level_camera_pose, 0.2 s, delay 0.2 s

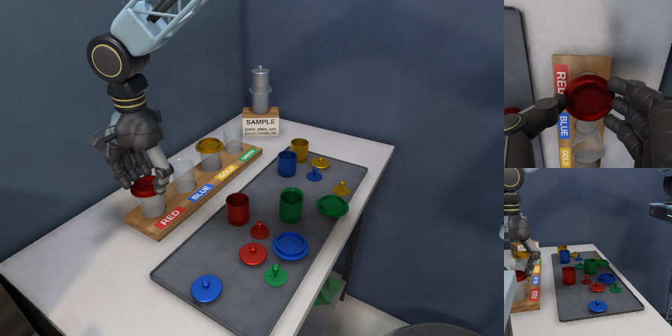R -250 415 587, -3 100 1, -83 -3 56, 61, tips 0 -41 175, 30 34 177, 0 43 179, -30 35 178. Camera 530, -1 55 83, 100 2 0
R438604397497600501417497556061t500500500i500500500m500500500r500500500

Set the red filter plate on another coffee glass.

R438599397497600501417497556079t500489501i500512501m500510500r500511501
